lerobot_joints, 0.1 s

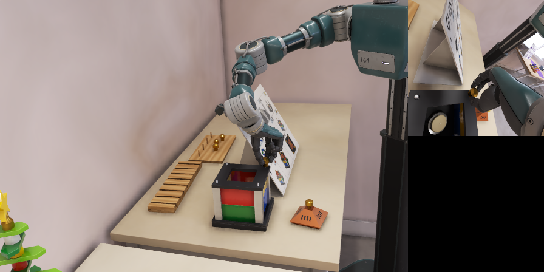R joints 78 17 -95 67 107 -107 -140, 498 -50 163, -1 1 -100, -98 -20 1, 17, tips 14 31 123, 24 63 125, 6 62 125, -10 40 63, -21 39 57. Torso joints 817. Base. Camera 1222 891 714, -45 -81 -36, -85 51 -9
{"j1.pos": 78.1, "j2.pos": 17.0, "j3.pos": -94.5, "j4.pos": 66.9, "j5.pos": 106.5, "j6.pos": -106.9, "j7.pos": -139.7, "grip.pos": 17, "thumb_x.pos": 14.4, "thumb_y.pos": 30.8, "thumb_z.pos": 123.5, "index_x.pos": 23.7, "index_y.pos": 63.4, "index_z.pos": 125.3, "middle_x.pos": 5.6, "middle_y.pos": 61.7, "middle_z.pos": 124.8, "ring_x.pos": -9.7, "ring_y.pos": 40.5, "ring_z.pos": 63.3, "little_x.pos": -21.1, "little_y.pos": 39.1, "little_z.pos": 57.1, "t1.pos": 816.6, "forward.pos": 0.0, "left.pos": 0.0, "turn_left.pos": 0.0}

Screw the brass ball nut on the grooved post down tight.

{"j1.pos": 76.7, "j2.pos": 21.3, "j3.pos": -92.1, "j4.pos": 68.3, "j5.pos": 111.1, "j6.pos": -100.5, "j7.pos": -125.2, "grip.pos": 2, "thumb_x.pos": 17.5, "thumb_y.pos": 50.4, "thumb_z.pos": 116.6, "index_x.pos": 21.9, "index_y.pos": 50.4, "index_z.pos": 121.5, "middle_x.pos": 6.0, "middle_y.pos": 50.8, "middle_z.pos": 120.0, "ring_x.pos": -9.8, "ring_y.pos": 40.5, "ring_z.pos": 61.3, "little_x.pos": -20.4, "little_y.pos": 40.1, "little_z.pos": 54.3, "t1.pos": 818.9, "forward.pos": 0.2, "left.pos": 0.0, "turn_left.pos": 0.0}
